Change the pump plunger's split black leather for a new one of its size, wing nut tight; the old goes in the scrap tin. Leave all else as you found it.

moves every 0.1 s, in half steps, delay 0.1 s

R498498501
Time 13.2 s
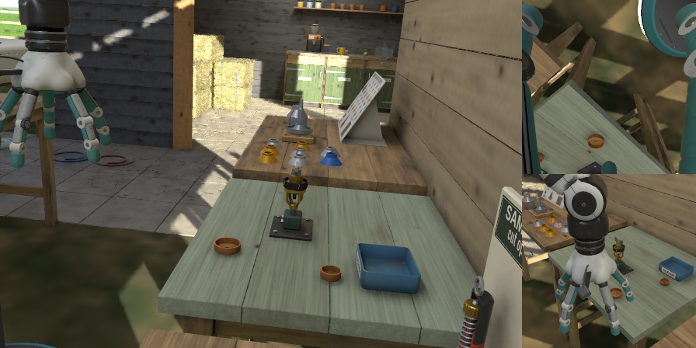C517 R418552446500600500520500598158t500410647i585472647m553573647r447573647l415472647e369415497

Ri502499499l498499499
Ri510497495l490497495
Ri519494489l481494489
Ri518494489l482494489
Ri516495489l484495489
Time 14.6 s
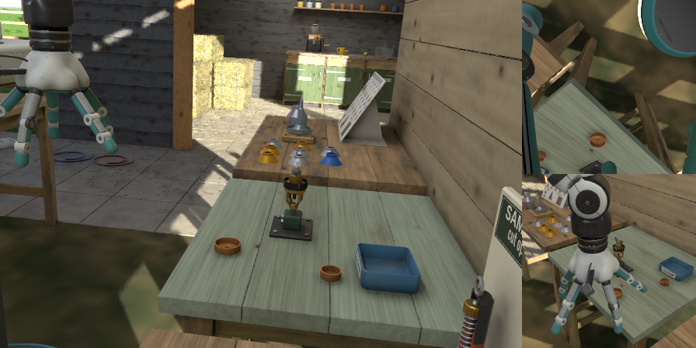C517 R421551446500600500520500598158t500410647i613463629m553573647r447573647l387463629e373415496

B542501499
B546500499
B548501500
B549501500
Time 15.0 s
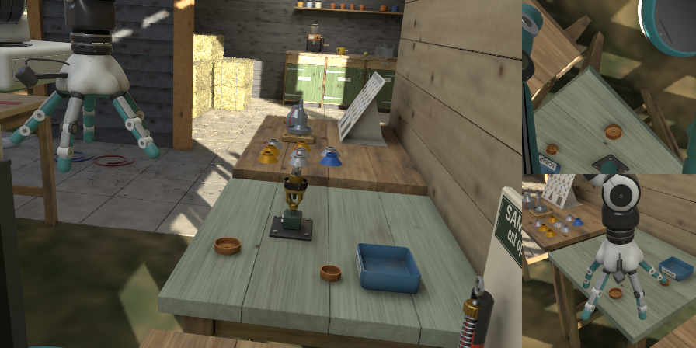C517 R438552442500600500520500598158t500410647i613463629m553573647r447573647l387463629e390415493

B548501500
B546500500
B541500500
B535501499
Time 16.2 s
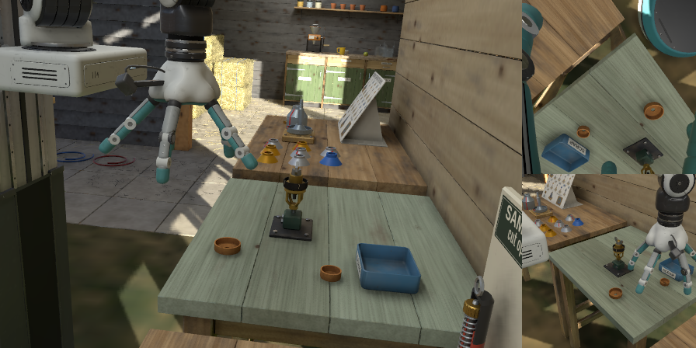C517 R472552436500600500520500598158t500410647i613463629m553573647r447573647l387463629e425415487

R512500521t500503500m498498500r502498500
R524502546t500507500m496495500r504495500
R537504571t500510500m495492500r505492500
R547506586t500510500m494492500r506492500
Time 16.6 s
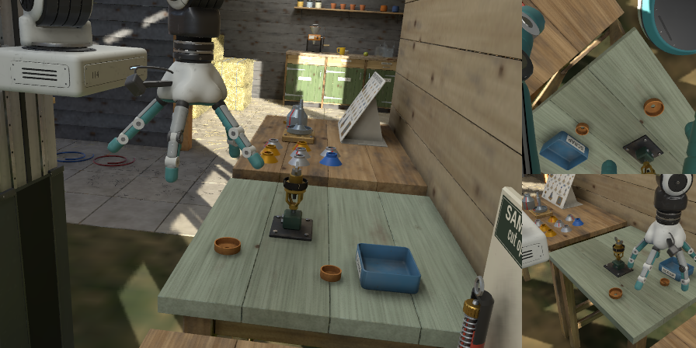C517 R475552440500600500520500598157t500413647i613463629m551570647r449570647l387463629e426415488

R553506595t500509500m494491500r506491500
R553506595t500507500m494491500r506491500
R550506594t500505500m494491500r506491500
R550506594t500505500m494491500r506491500
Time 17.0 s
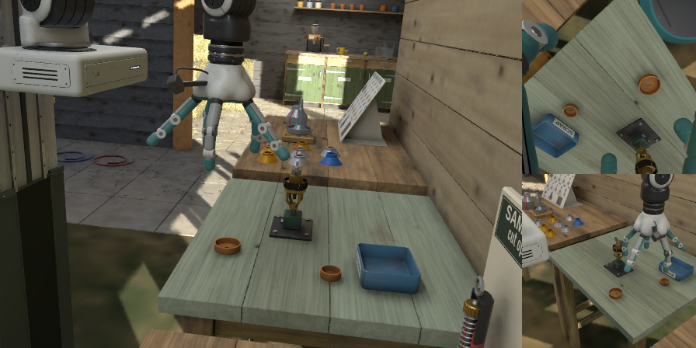C517 R487554460500600500520501598132t500426647i613463629m543559647r457559647l387463629e430414496

R552504593t500506500m493491500r507491500
R554504592t500507500m493491500r507491500
R551506591t500508500m493491500r507491500
R551508591t500508500m493491500r507491500
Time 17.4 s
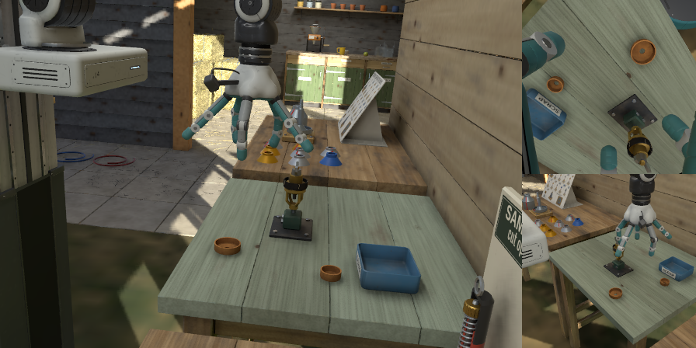C517 R499555481499600499520501598110t500433647i613463629m536549647r464549647l387463629e436415503

R551508591t500508500m493491500r507491500
R551510591t500508500m493491500r507491500
R551510591t500508500m493490500r507490500
R551512591t500509500m493490500r507490500
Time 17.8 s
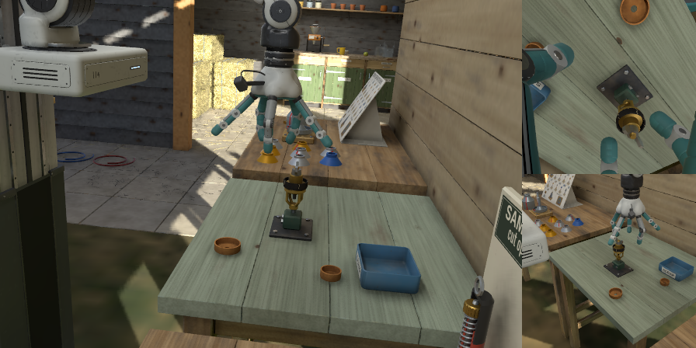C517 R512558504499600499520501598083t500444647i613463629m527537647r473537647l387463629e446420513

R550518589t500510500m497495500r503495500
R546522585t500511500m497496500r503496500
R534524564t500512500
R522524538t500502499m498498499r502498499
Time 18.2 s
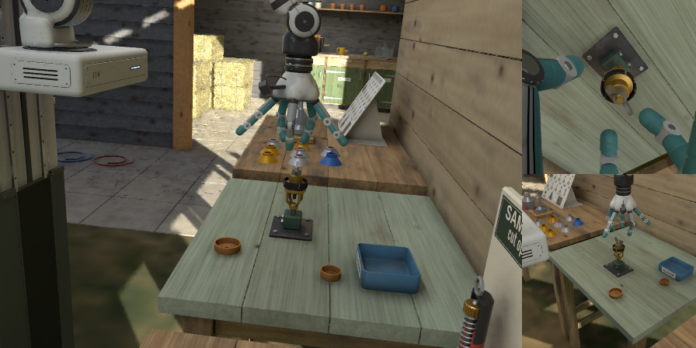C517 R522562521499600499520501598065t500454647i613463629m522530647r478530647l387463629e452425519

R509516515t500508497i499501501m495493497r505493497l501501501
Rt500502500i500500499m500500499r500500499l500500499
Rt500504501i500500499l500500499
Rt500498501m501502501r499502501
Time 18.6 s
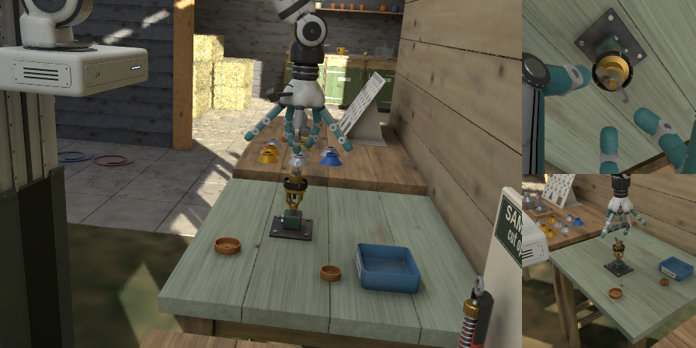C517 R526565526500600500520500598051t500463645i612464630m519526645r481526645l388464630e456428522

Rt500506498i499500502m497495499r503495499l501500502
Rt500513495i497501503m493490496r507490496l503501503
R496496497t500513495i494502505l506502505
R494496496t500496502i501500499m504505502r496505502l499500499
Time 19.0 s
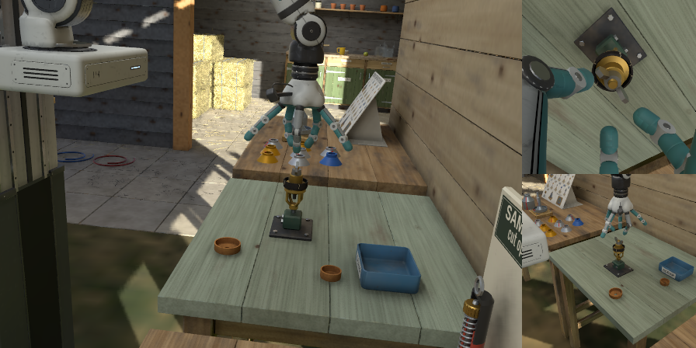C517 R526565526500600500520500598039t500471643i610464631m516522644r484522644l390464631e456428521

hold
Ri504499497l496499497
Ri502499498l498499498
hold
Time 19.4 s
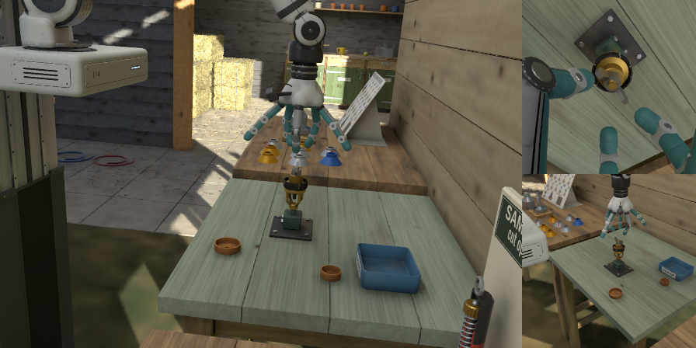C517 R525565526500600500520500598053t500465646i612464630m520527646r480527646l388464630e456428521

R495504504
R489518518
R485534529
R486544531
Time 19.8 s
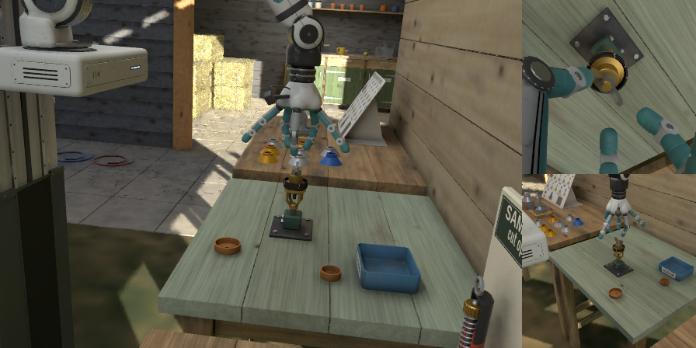C517 R524569530500600500520500598055t500464647i613463629m521528647r479528647l387463629e457429523

R490546522
R493542510
R501528497
R509510487
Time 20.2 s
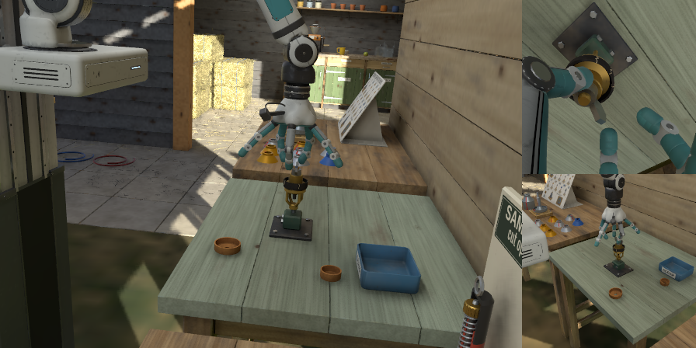C517 R523578533500600500520500598055t500464647i613463629m521528647r479528647l387463629e461433525

R518500483
R525498488
R532496498
R537496509
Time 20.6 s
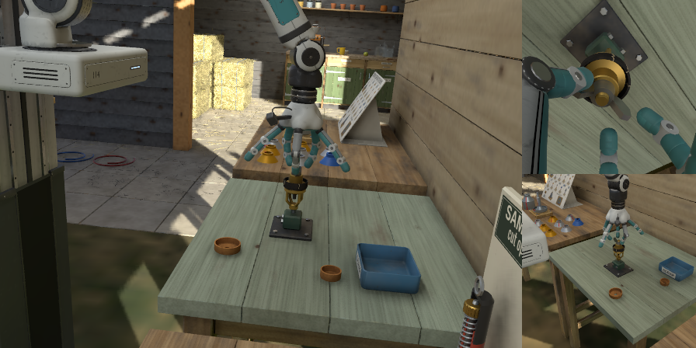C517 R527579531500600500520500598055t500465646i613463629m521528647r479528647l387463629e464436524

R532498527
R518498549
R492496554t500502500
R463496544t500504499
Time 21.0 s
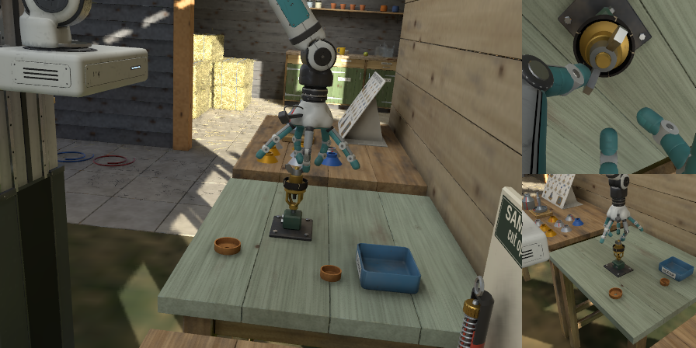C517 R533579538500600500520500598057t500461647i613463629m521528647r479528647l387463629e466440527

R445496515t500505499
R439498482t500506499
R457498456t500503499
R486500441
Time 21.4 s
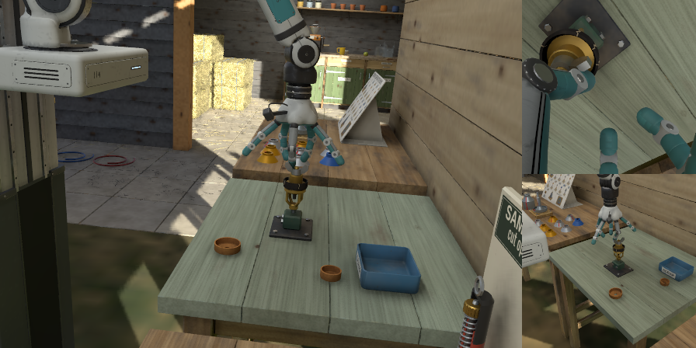C517 R523578538500600500520500598052t500470645i613463629m521528647r479528647l387463629e461434528

R518500448t500497501
R545500468t500492503
R552500498t500491503
R545500530t500489503
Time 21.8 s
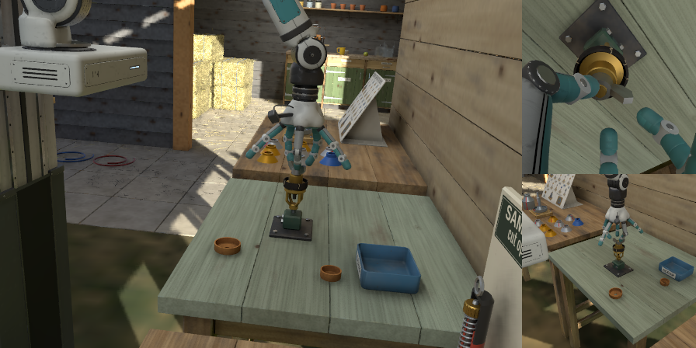C517 R530578532499600500520500598054t500466647i613463629m521528647r479528647l387463629e465438525

R516500550t500495501
R481498553
R453496533t500503500
R436496501t500505499
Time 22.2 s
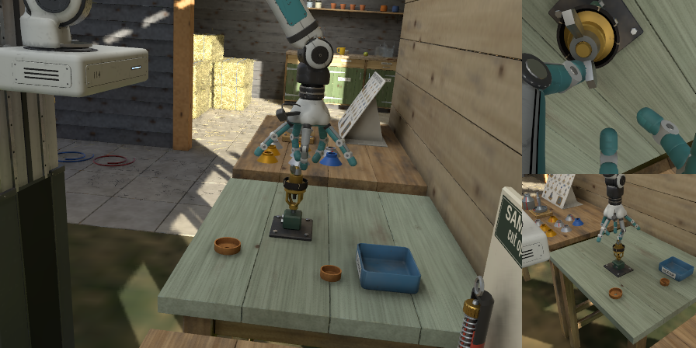C517 R532578542500600500520500598059t500459648i613463629m521528647r479528647l387463629e465439529

R440498471t500504499
R470498445
R501500440
R533500452
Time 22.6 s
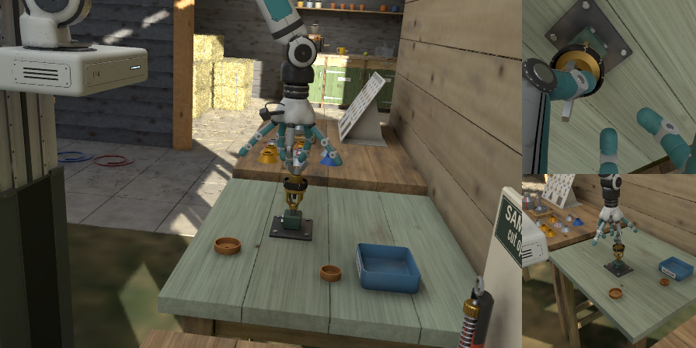C517 R523577535500600500520500598052t500469645i613463629m521528647r479528647l387463629e461434527

R549500482t500495502
R554498517t500496501
R533498542t500498500
R499498555
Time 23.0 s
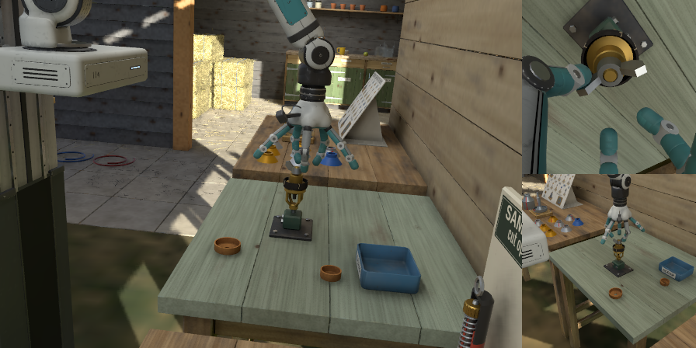C517 R533578534499600500520500598057t500461648i613463629m521528647r479528647l387463629e465438525

R467496544t500503499
R446496521t500505499
R439498488t500505499
R451498457t500504499
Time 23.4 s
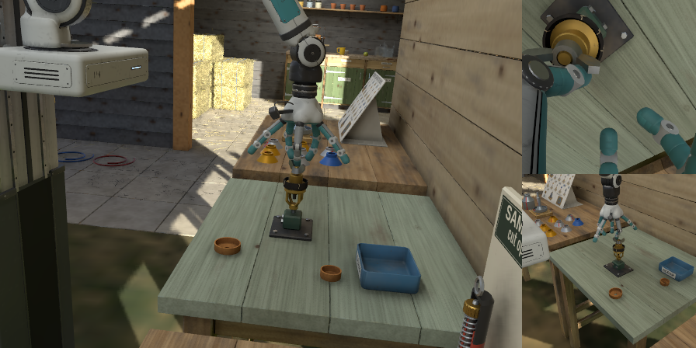C517 R527577542500600500520500598056t500463647i613463629m521528647r479528647l387463629e463436530

R482500442
R515500442t500498501
R539500464t500495502
R553500495t500492503
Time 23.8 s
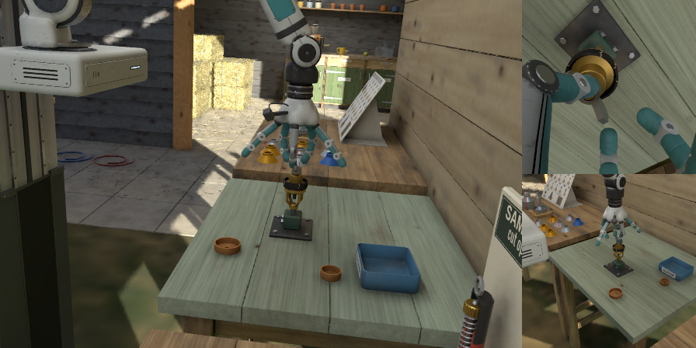C517 R526577532500600500520500598049t500473644i613463629m521528647r479528647l387463629e462434525

R547500525t500489504
R524502546t500492503
R488498550
R456496538t500502499
